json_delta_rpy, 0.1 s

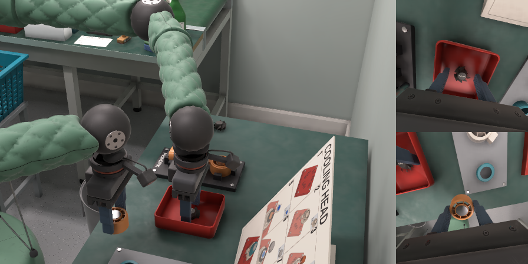R 801 -229 72, 0 0 -100, 12 -99 0, 50. L 907 -97 23, 0 0 -100, 12 -99 0, 58. Camera 1252 -900 801, -32 77 -55, 92 39 1

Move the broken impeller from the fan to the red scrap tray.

{"right": {"grip": 0.37}, "left": {"position": {"x": -0.9, "y": -0.7, "z": 16.4}}}
